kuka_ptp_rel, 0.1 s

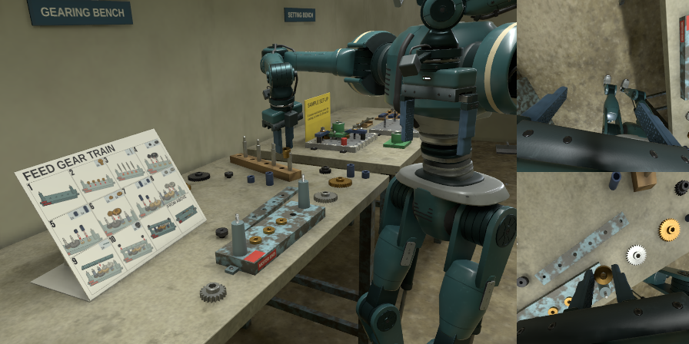R joints 97 60 -99 128 -87 99 -34, 328 -259 194, -12 -20 -97, -97 -20 16, 29. L joints -14 129 26 129 -55 73 -132, 324 261 307, 0 0 -100, 0 -100 0, 110. Torso joints 485. Base. Camera 892 765 492, -40 -86 -30, -90 44 -6

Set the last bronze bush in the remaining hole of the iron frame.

R: PTP_REL {A1 -0.29, A2 -5.14, A3 0.46, A4 -1.70, A5 0.90, A6 -0.22, A7 2.99}
R: GRIP(0.3)
L: PTP_REL {A1 0.00, A2 0.05, A3 0.04, A4 0.01, A5 0.04, A6 0.00, A7 0.03}
